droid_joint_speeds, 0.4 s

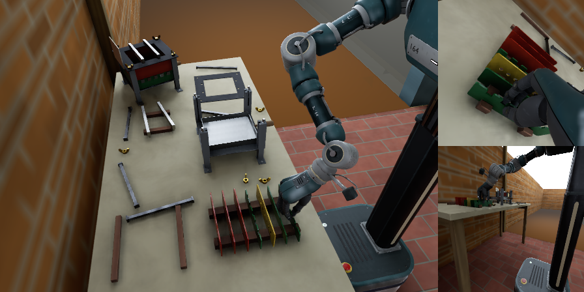R joints 67 -1 -113 86 27 -76 110, 473 169 843, 4 1 -100, 100 0 4, 0, tips 15 42 124, 24 54 125, 6 54 125, -10 40 64, -21 39 58. Torso joints 801. Base. Camera 738 644 1594, -10 -72 -68, -98 18 -4

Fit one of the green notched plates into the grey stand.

[0.06, 0.04, 0.05, 0.10, 0.04, -0.07, -0.03, 1.00, 0.006, 0.024, -0.023, -0.005, -0.020, -0.013, -0.001, -0.015, -0.012, 0.000, 0.000, -0.007, 0.001, 0.000, -0.007, 0.000, 0.000, 0.000, 0.000]
